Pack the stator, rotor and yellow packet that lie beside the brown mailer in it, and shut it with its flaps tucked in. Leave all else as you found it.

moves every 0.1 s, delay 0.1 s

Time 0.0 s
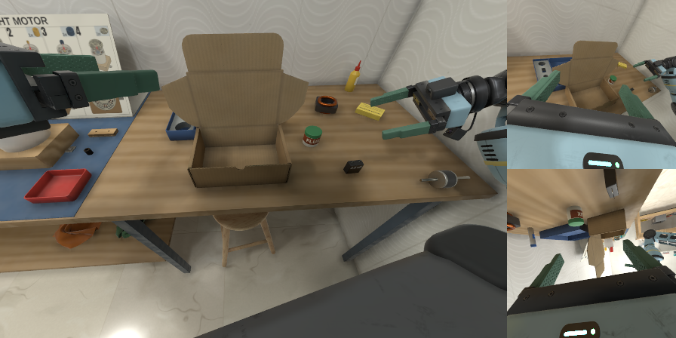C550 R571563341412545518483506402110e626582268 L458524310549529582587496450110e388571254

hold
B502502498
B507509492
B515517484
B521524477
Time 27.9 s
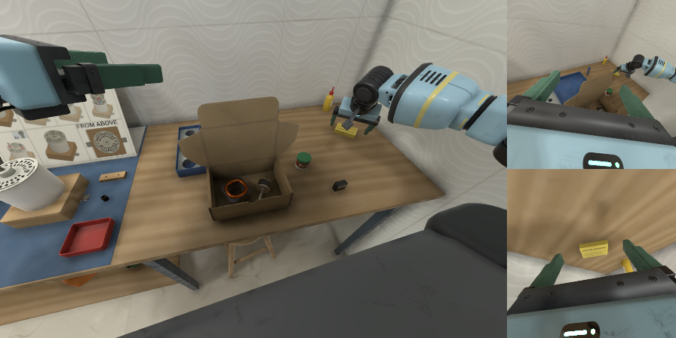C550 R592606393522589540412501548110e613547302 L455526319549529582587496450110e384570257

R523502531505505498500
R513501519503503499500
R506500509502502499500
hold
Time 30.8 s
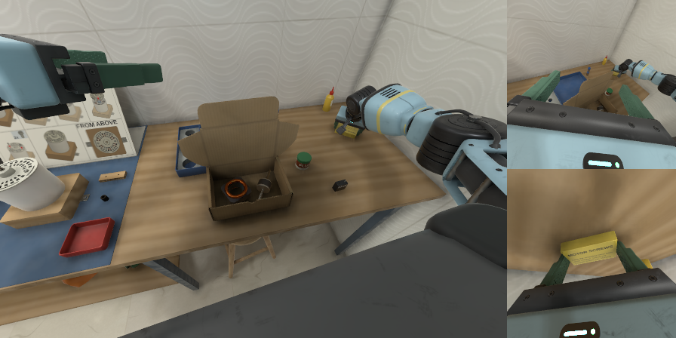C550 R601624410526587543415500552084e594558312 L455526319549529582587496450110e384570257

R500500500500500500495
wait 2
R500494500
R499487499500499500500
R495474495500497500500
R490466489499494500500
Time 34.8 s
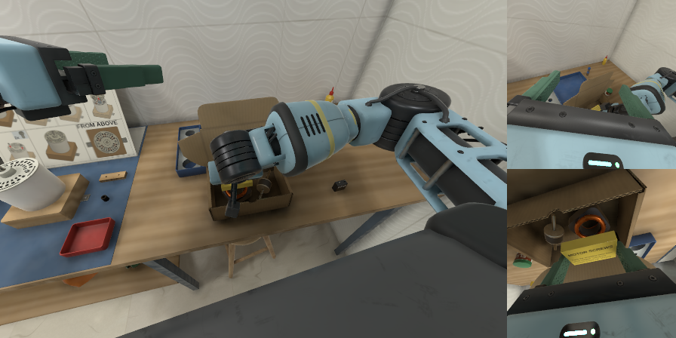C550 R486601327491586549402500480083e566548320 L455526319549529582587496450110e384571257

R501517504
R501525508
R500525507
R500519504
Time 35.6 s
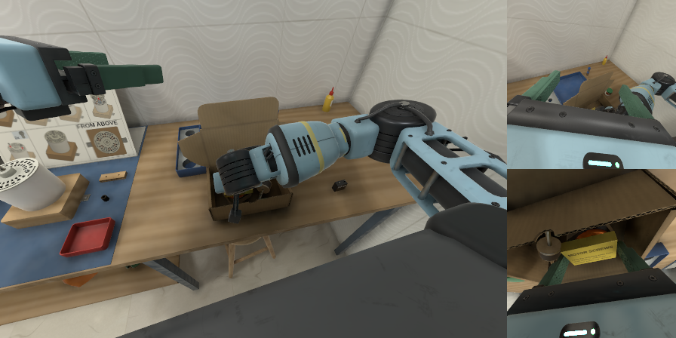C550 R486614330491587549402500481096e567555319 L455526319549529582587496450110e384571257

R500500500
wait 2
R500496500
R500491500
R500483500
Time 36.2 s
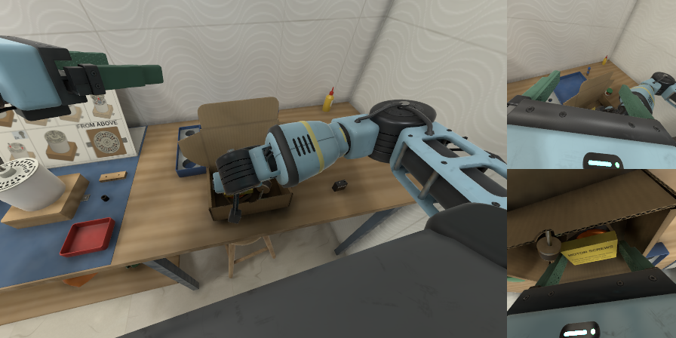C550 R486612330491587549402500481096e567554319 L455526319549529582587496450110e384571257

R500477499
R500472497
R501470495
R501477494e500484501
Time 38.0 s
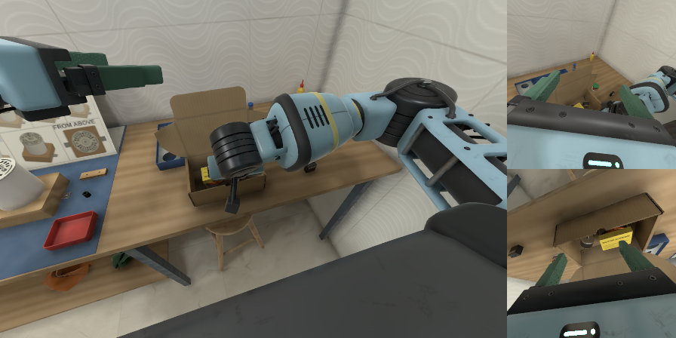C550 R486597328491586550402500481096e566546322 L455526319549529582587496450110e383571259

hold
hold
hold
hold
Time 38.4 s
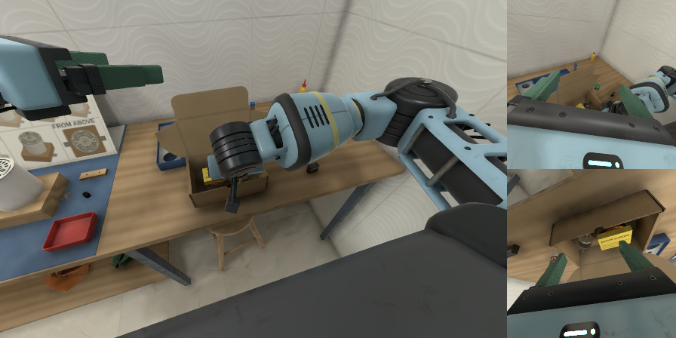C550 R487597328491586549402500481096e567546320 L455526320549529582587496450110e384571258

R503497504499502501500 L499502502498501502500
R507491506497505502500 L499503502497503504500
R514482511495510503500 L499505504494506508500
R519476516493514504500 L498508506491508511500
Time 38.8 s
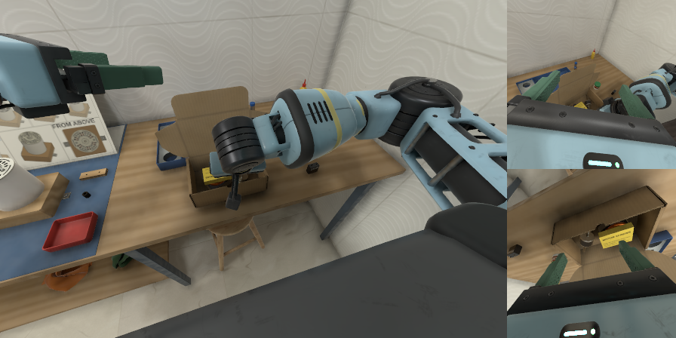C550 R488596329491587548401499485096e569545320 L455527320550533581586497448110e384569258

R520474518492516505500 L497508505490509512500
R520475517492516505500 L497508504489510512500
R519477515492516505500 L497507503489510513500
R518478514492516505495 L497507503490509513500
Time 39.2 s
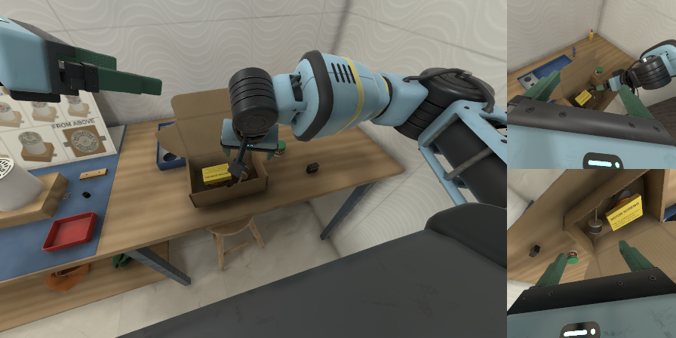C550 R496585336495592539401491508096e577541319 L454530322552552568578503438110e384562260

R516479514492516505500 L497507504490509513500
R515481513492516505495 L496508505489509513492
R514483513492516505500 L494509507489509512500
R513484513492516505495 L493512511490509512474e508479509
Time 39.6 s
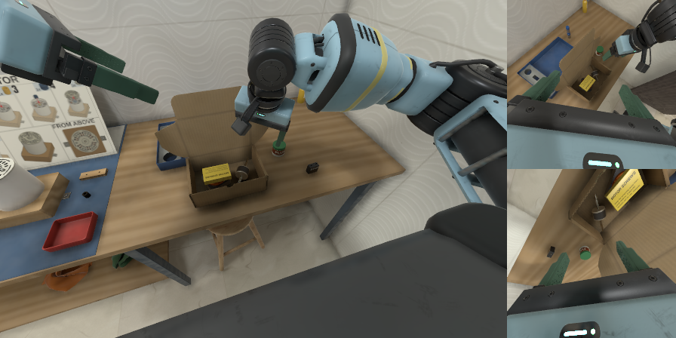C550 R504575342496596528408486535088e583538317 L452534324548573548566506425104e387551266

R511485512492516505500 L491516518490509513500e505474506
R510487512492516505495 L487519523490509513475e507473507
R509488512492516505500 L485521527491508512500e510477508
R508489513492516505495 L486521528492508510472e515483510
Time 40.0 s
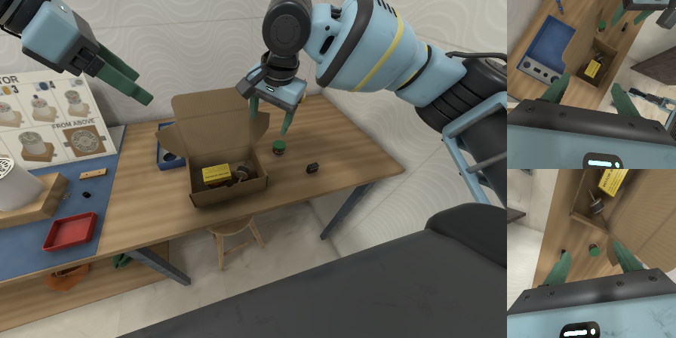C550 R509570347494598518418485556078e584537317 L448540331540586532555506417070e390543268

R507489514492515505500 L488520526494507509500e517488511
R506491515492515505495 L490520523495506509481
R503492518492516505500 L491525524495507509500
R500491523492516505495 L491529526495508510500
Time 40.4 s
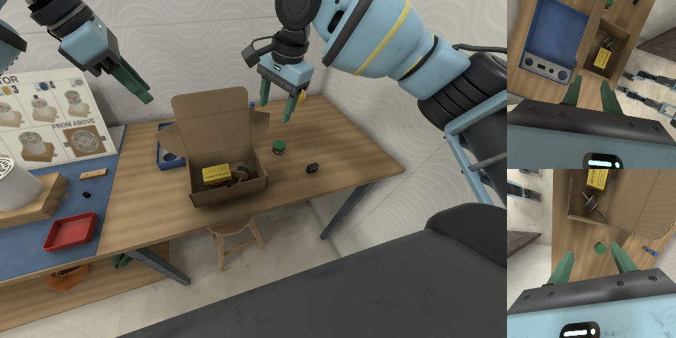C550 R512565353490599508435487575068e584536317 L443549342530594519545503411030e397537273

R497494529492516505500 L491538524494509512500
R494499534492516505495e475494505 L492543518493510513500
R492509532492516505500 L495535510495508510500
R492518527492515504495 L497523504497504506500
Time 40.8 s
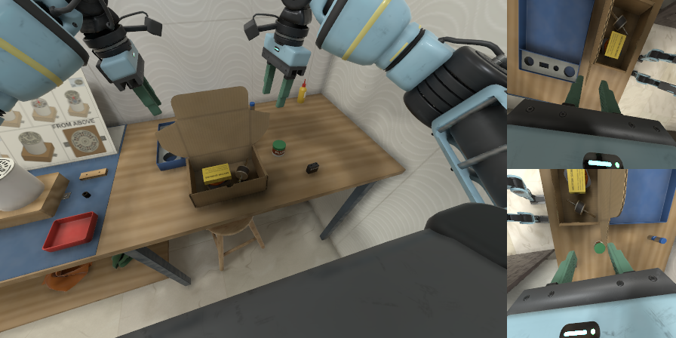C550 R511563365483599499456494589058e576535318 L439565352516599506532501405030e409536279

R494521517494511503500 L498511501499502503500
R497518507497507502495 L500504500
R500510502
R500503500500501501495
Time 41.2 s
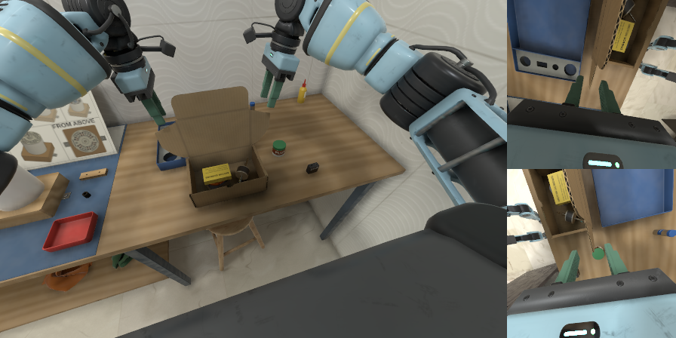C550 R509571373477597493473501596048e570538320 L438571353510599503527500404030e412538280

hold
R500501500501500500495
hold
R500500500500500500495
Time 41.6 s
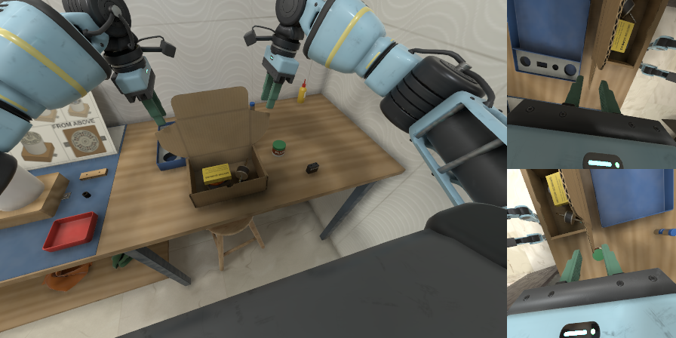C550 R509571373477597494473500596038e571538320 L438571353510599503527500404030e412538281

hold
R500499500500500500497
hold
hold
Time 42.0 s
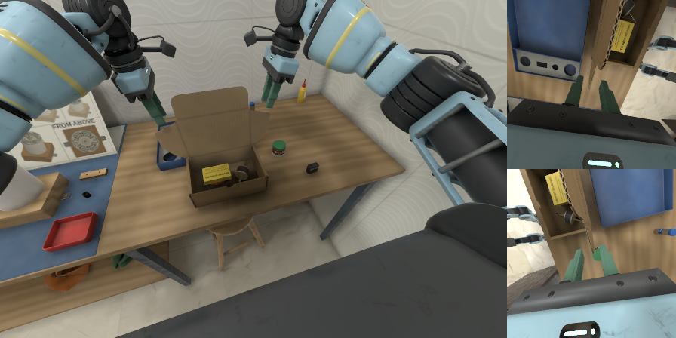C550 R509571373476597493473500596030e570538320 L438571353510599503527500404030e412538281

R499504500 L501503500
R497509499 L501509500
R495517498500499500500 L501518500500499500500
R493523498 L501524500
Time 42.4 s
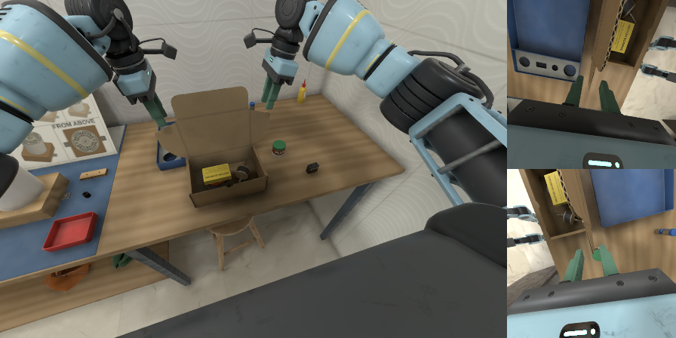C550 R508573373477597493473500596030e570539320 L439573353510599503527500404030e412539281

R493526498 L501526499
R494523498 L501523500
R496517499 L502517500
R497510499 L502511501
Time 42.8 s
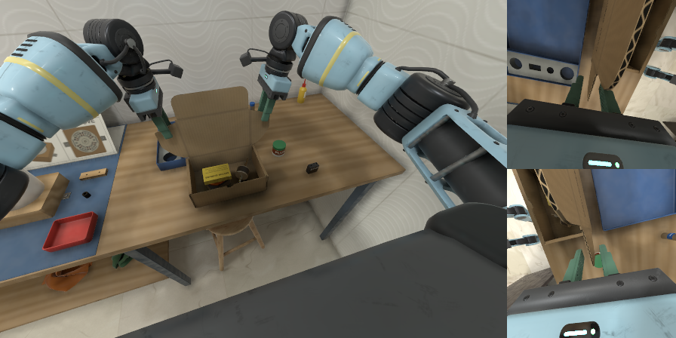C550 R505583372477597493472500596030e570545320 L439583352510599503528500404030e410545280

R499505500
L500501500
hold
R500500500500500499470 L500500500500500500470
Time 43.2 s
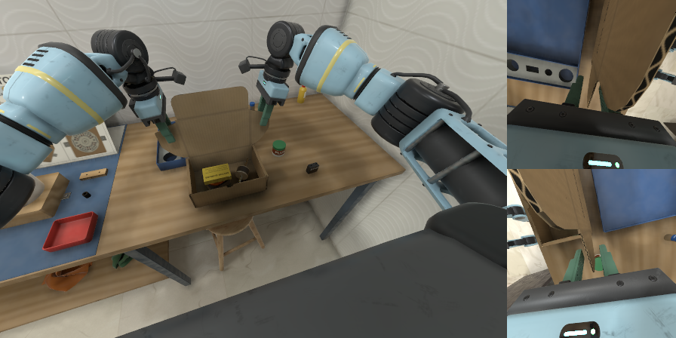C550 R505586372476597493472500596030e570546320 L440586353510599503528500404030e410546280

L500500500
R500500500500500500500
Re502496500
hold
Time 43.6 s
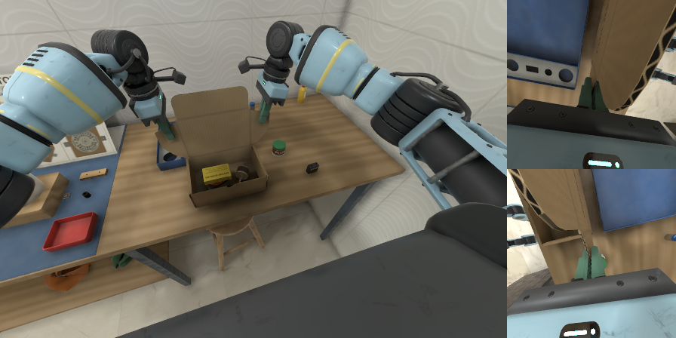C550 R505586371477597493472500596003e570546320 L440586353510599503528500404003e410546280

hold
hold
R500500500500503500500 L500500499500497500500
R501500499500507500500 L500500498500494500500
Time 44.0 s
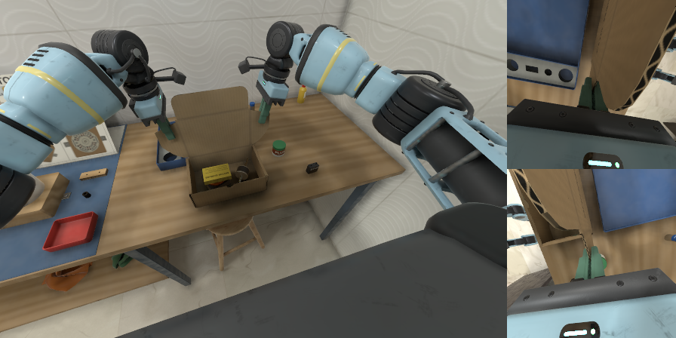C550 R505586371477597493473500596002e570545320 L440586353510599503530500405002e410546280

R501500497500512500500 L501500497500489500500
R501500496500517500500 L502500496500484500500
R501500495500520500500 L502500495500481500500
R500500495499520500500 L503500495500480500500
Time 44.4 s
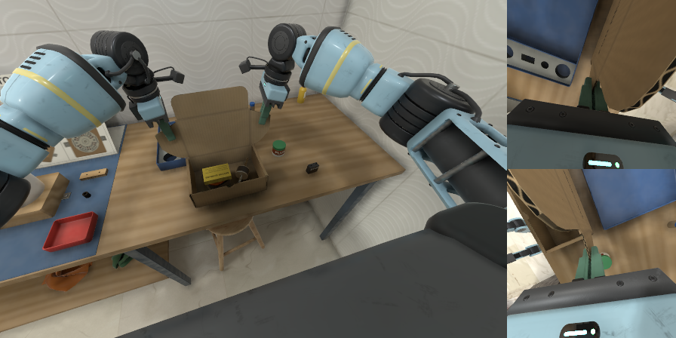C550 R505586370476597498491500600002e574546319 L440586351509599505546500411002e408547279

R500500495499520500500 L503500496500480500500
R500500495499521500500 L504500496500481500500
R500500495499521500500 L504500496500481500500
R499500496499520500500 L504500496500481500500
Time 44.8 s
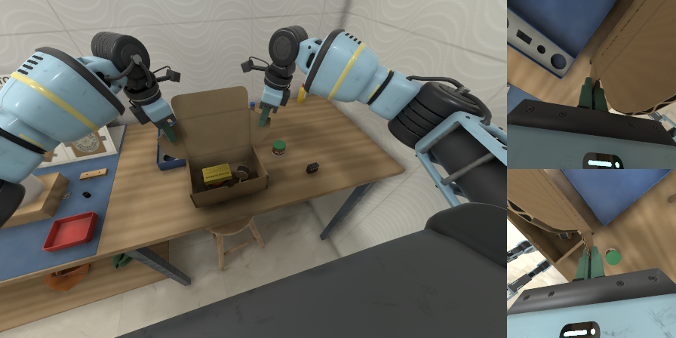C550 R505586367476597506524500597002e579547318 L442586349507599507573500431002e406549278

R499500496499520500500e504496500 L504500497500481500500
R499500496499520500500 L505500497500481500500
R498500496500520500500 L505500498500480500500
R498500496499520499500 L505500498500480500500
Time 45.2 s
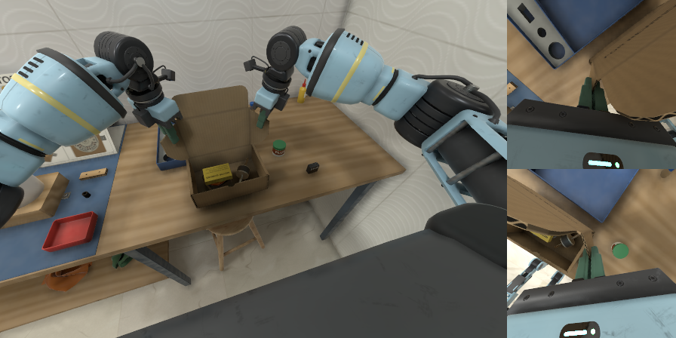C550 R504586365479597513550500587002e581546318 L443585348505599509589500455002e405549278

R498500496499521500500 L506500498500481500500
R498500496499521500500 L506500499501481500500
R497500497499520500500 L506500499500481500500
R497500497499520499500 L506500500500481500500
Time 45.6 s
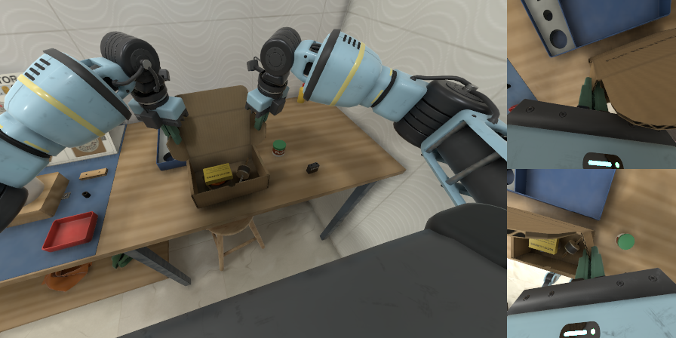C550 R503586363483597518571500571002e580546318 L445585347502599510598500479002e406550278

R497500497499520500500 L506500500500481500500
R497500497500520500500 L506500500501481500500
R497501497501519500500 L506500499502481501500
R497501496502519501500 L507501498504482501500e501507499
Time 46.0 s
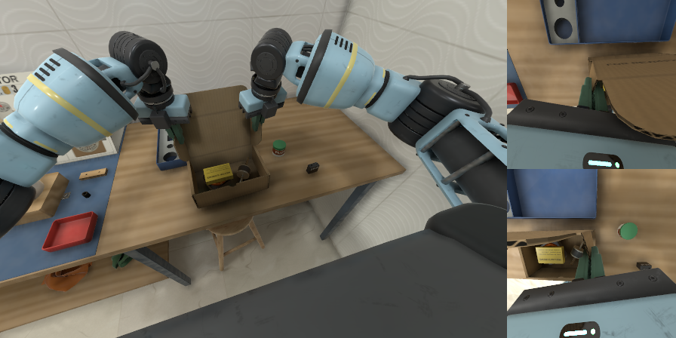C550 R501585362488597522588500548002e578546319 L447585347499599510600500508002e408550279

R498503493506517503500 L507502495508484501500
R500504490510515504500 L507504492512486502500
R501506488512512505500 L506505491514488503500
R502507488513509505500e514504497 L506506490515491503500
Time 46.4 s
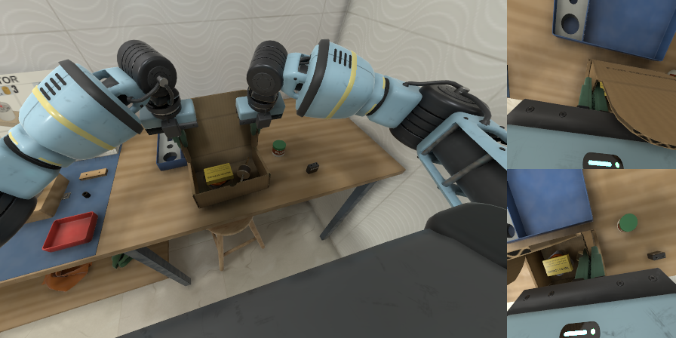C550 R500587359490593536597500526002e579547318 L450587344493597522595500530002e406554277

R503509488515505505500 L505508489517496503500
R504510488517502505500 L504510488518499504500
R504511488517500504500 L503512488518500504500
R504512488517500504500 L503513488518500504500
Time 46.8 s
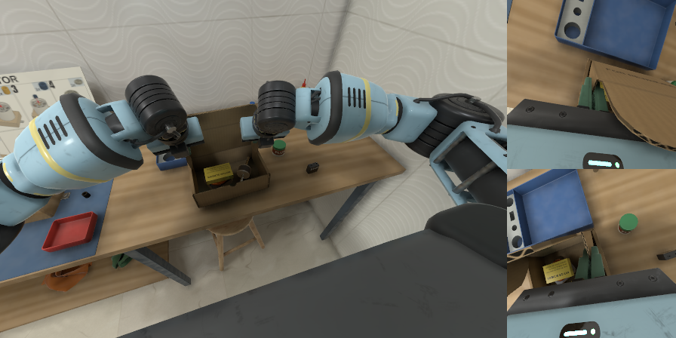C550 R501590353484579559598504520002e586551316 L452590339485587546593498536002e399559273

R504514489517501504500 L502514489518500504500
R503514490517501504500 L502515490518500504500
R503515492517501503500 L502516491517500504500e492507492
R502515493516500503500 L501517492516500504500e493497496
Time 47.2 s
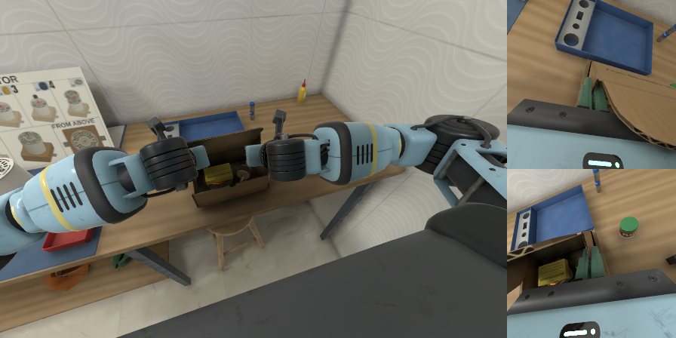C550 R502596348478558579597507522002e591559313 L453595335478569569594495535002e395565269

R502512496511500502500 L501514494512501503500e495495498
R500508498506501501500 L500510496507501501500e497497499
R500504500502501500500 L499507498e498498499
L499505499
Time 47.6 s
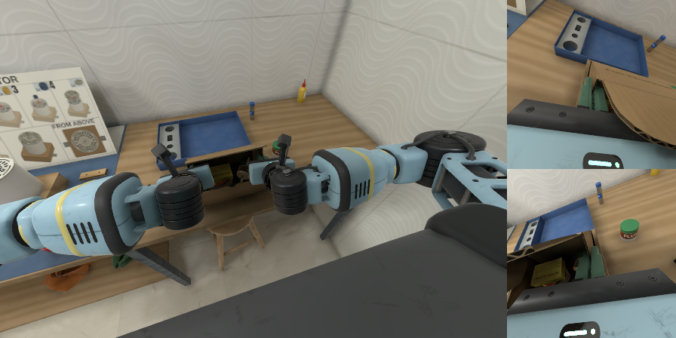C550 R503600346476543587597508523002e592566311 L454599333475555580594494534002e394563269

hold
hold
R499501501499501498524
hold
hold
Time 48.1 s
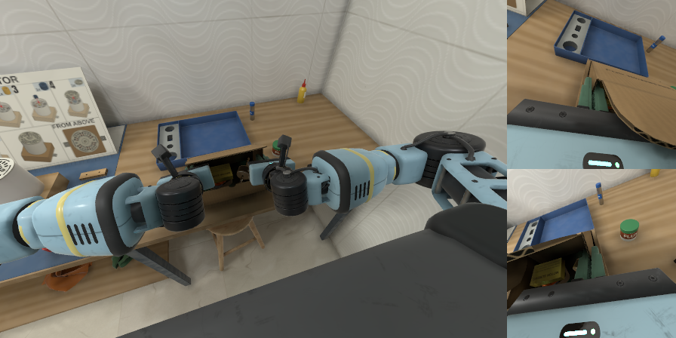C550 R503600346476543587597507523011e592566311 L454599333475554580594494534002e394563269

hold
hold
hold
R501498498499500500500
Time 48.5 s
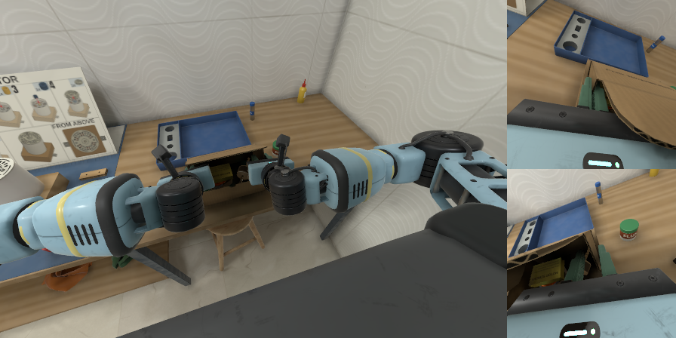C550 R503600347477544587597506523026e591566311 L454599333475554580594494534002e394563269

R502496493497500499500
R504492484493500498500e502490502
R506487474488500497500e501485503
R513482475487498496495
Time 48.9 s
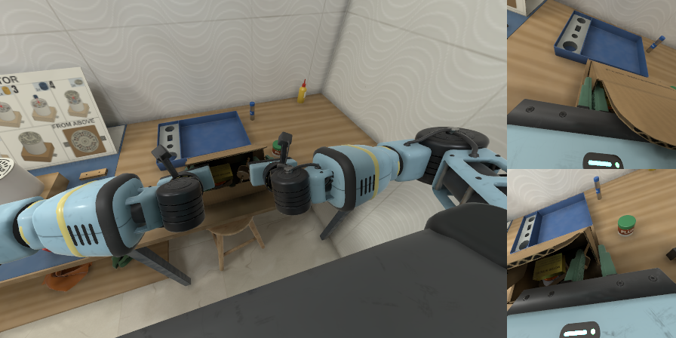C550 R504598342478551583597506522026e592564312 L454599333475554580594494534002e394563269

R523480483487494495500
R530477495489491494492
R531473506492488495500
R522468512493487496495
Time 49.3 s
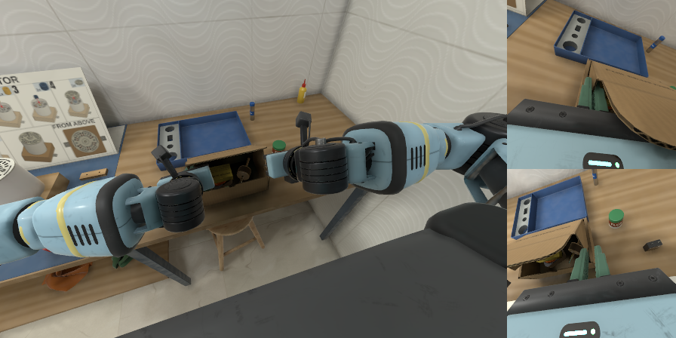C550 R516587337474567569594502533013e608552306 L454599333475554580594493533002e394563269

R508461514494488496500
R490460513495489496494e498472503
R476464509495489496500e481476513
R464475501495491497500e468484520
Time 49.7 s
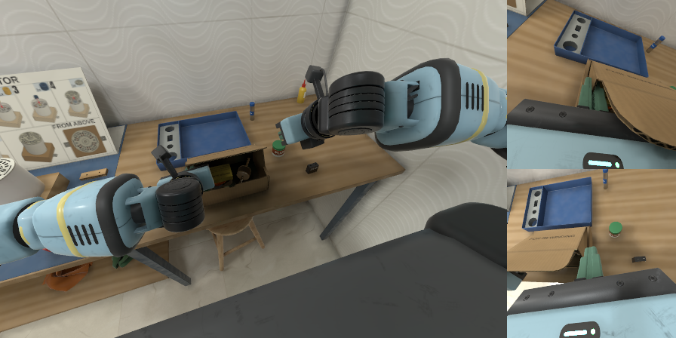C550 R514571342467574559587500549000e609541306 L454599333475554580594494534002e394564269

R455490492496493497500e458492524
R451500487497494498500e455494522
R452505484497495498500
R462509483498496499500 L499503500498500499524
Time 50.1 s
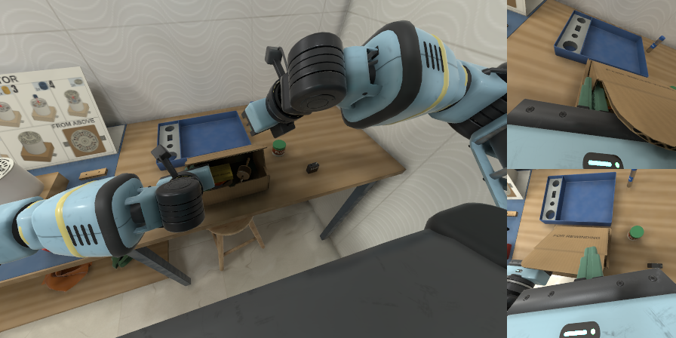C550 R497569338465578552583500556000e595538313 L454599333475554580594494534002e394564269

R476516481
R489515484500499500500
R495511489
R498506494 L501499498498501499500
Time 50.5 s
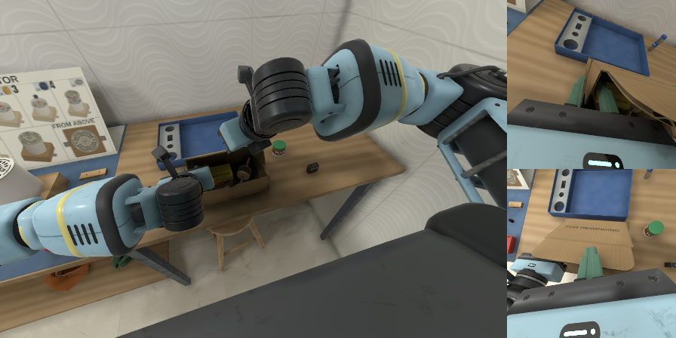C550 R487575331464579550581500559000e583540317 L454600333476556579594493534026e394564268

L502496494497501499500e498492501
R500501499 L504490486493500498500e499482504
L507484477489500497500e499478505
L501481473487500496500
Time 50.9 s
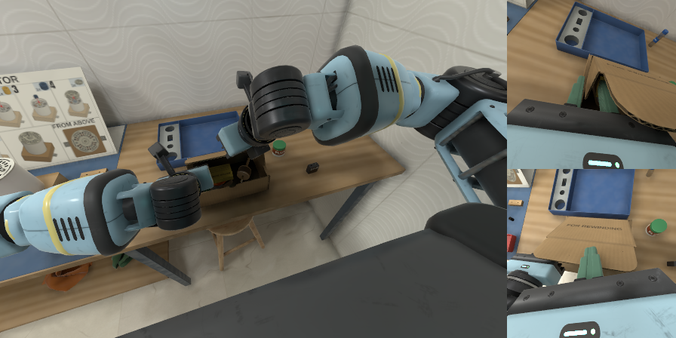C550 R487575330464579550581500559000e583541317 L455597328477562575594493534026e393560269

L489481474488500497500
L475483480491501497500
L464486487493502497500
R500502498 L462490501493502497504
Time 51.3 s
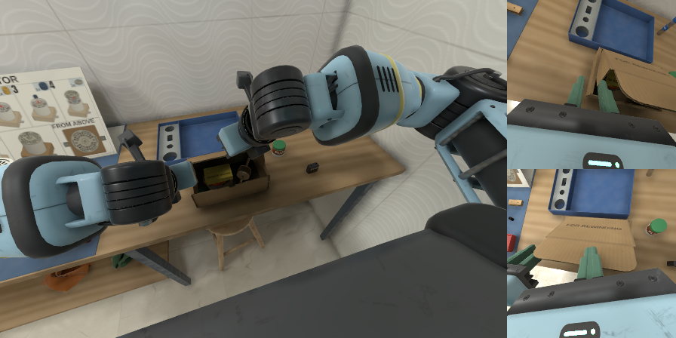C550 R487575330464579550581500559000e583541317 L449589318482574565594494533026e387553265

R501506495 L469494520492503496500e480490480
R503514490 L480497535492504496507e494491494
R505524485 L489500542492504496500e505495506
R506530482 L501503543492504496509e515498517
